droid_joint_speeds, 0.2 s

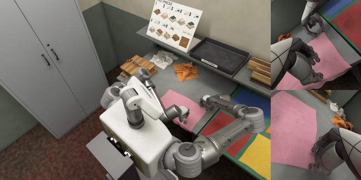R joints 78 32 -105 82 103 -18 -21, 664 -19 813, 0 0 -100, 26 97 0, 31, tips 15 27 134, 26 74 136, 6 74 135, -11 44 71. L joints 59 33 -100 127 15 -96 119, 463 25 854, 0 0 -100, -100 -6 0, 30, tips 15 -28 135, 25 -74 136, 7 -74 135, -11 -44 72. Torso joints 787. Base. Camera -159 -349 2050, 37 53 -76, 71 -69 -14

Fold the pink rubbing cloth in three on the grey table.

[-0.14, -0.06, 0.17, -0.17, 0.09, -0.14, -0.23, 0.71, 0.000, 0.000, 0.000, 0.000, 0.000, 0.000, 0.000, 0.000, 0.000, 0.000, 0.000, 0.000, -0.03, -0.06, 0.06, -0.03, 0.06, -0.11, 0.08, 0.70, 0.000, 0.000, 0.000, 0.000, 0.000, 0.000, 0.000, 0.000, 0.000, 0.000, 0.000, 0.000, 0.000, 0.000, 0.000, 0.00]
